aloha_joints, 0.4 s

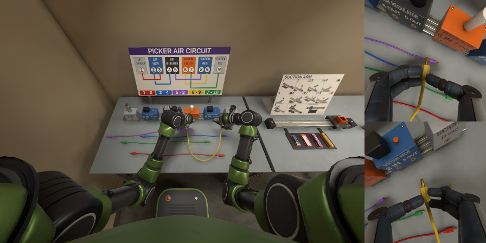R joints 15 4 122 46 -98 108, 527 -250 113, 32 1 -95, -34 -93 -12, 6, tips 0 -10 126, 12 12 132, -12 13 130. L joints -26 7 117 20 -79 135, 525 -19 114, 32 0 -95, 33 -94 11, 5, tips 0 9 126, 12 -13 132, -12 -12 131. Torso joints 629. Base. Head 0 56. Camera 104 -1 773, 56 0 -83, 0 -100 0
[-0.458, 0.127, 2.050, 0.355, -1.383, 2.348, 0.04, 0.000, 0.009, 0.126, 0.012, -0.013, 0.132, -0.012, -0.012, 0.131, 0.268, 0.063, 2.126, 0.796, -1.711, 1.876, 0.04, 0.000, -0.010, 0.126, 0.012, 0.012, 0.132, -0.012, 0.013, 0.130, 0.629, 0.000, 0.000, 0.000, 0.000, 0.971]

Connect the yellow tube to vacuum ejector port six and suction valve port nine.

[-0.394, 0.175, 1.747, 0.603, -1.222, 2.014, 0.00, 0.000, -0.006, 0.116, 0.012, 0.004, 0.121, -0.012, 0.002, 0.122, 0.285, 0.138, 1.796, 0.908, -1.679, 1.558, 0.00, 0.000, 0.004, 0.117, 0.012, -0.004, 0.121, -0.012, -0.001, 0.122, 0.629, 0.000, 0.000, 0.000, 0.000, 0.971]
